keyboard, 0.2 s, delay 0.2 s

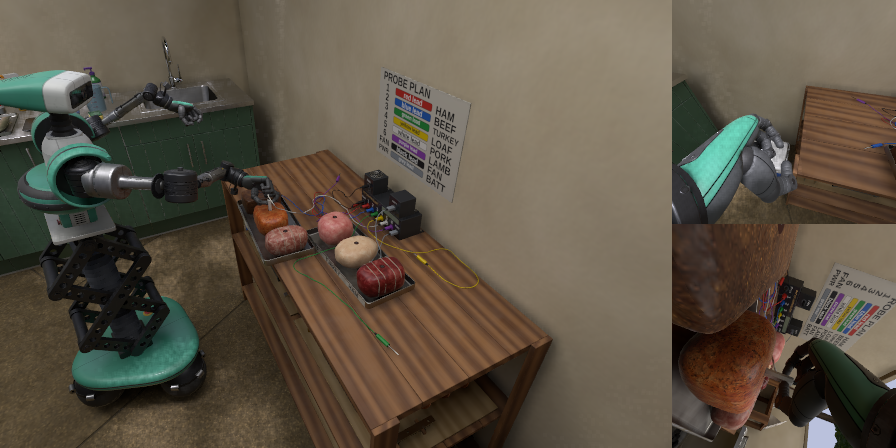R -245 786 1248, 45 38 -81, 88 -4 47, 2, tips 16 35 106, 18 58 109, 7 45 63, -10 43 56, -22 42 51. L -627 661 1716, 48 81 -35, -55 -3 -84, 11, tips 18 -29 106, 17 -66 108, 6 -44 74, -10 -40 66, -22 -40 59. Base. Camera 905, 0 57 82, 100 0 0

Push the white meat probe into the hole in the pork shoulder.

R> z10 thumb 0 -6 2 index -1 8 0 middle 0 -1 4 ring 0 -1 2 little -1 0 2
